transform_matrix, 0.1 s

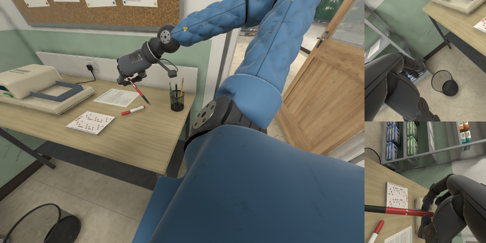R 449 -461 233, 54 -32 -78, 66 74 15, 0, tips 17 35 107, 25 54 108, 6 45 63, -13 42 57. L 495 -47 238, 0 0 -100, -100 0 0, 96, tips 17 13 122, 29 -106 123, 6 -107 125, -18 -107 121. Camera 129 -82 444, 20 -71 -68, -96 -28 0
right matrix: -0.523 0.656 0.544 0.449 0.592 0.739 -0.321 -0.461 -0.613 0.154 -0.775 0.233; gripper: 0.000; thumb: 0.017 0.035 0.107; index: 0.025 0.054 0.108; middle: 0.006 0.045 0.063; ring: -0.013 0.042 0.057
left matrix: -0.001 -1.000 -0.002 0.495 -1.000 0.001 0.002 -0.047 -0.002 0.002 -1.000 0.238; gripper: 0.096; thumb: 0.017 0.013 0.122; index: 0.029 -0.106 0.123; middle: 0.006 -0.107 0.125; ring: -0.018 -0.107 0.121

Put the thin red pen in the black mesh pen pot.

right matrix: -0.434 0.649 0.625 0.417 0.552 0.740 -0.385 -0.494 -0.712 0.178 -0.679 0.248; thumb: 0.018 0.041 0.104; index: 0.025 0.048 0.105; ring: -0.013 0.041 0.058
left matrix: 0.000 -1.000 0.000 0.495 -1.000 0.000 0.001 -0.047 -0.001 0.000 -1.000 0.238
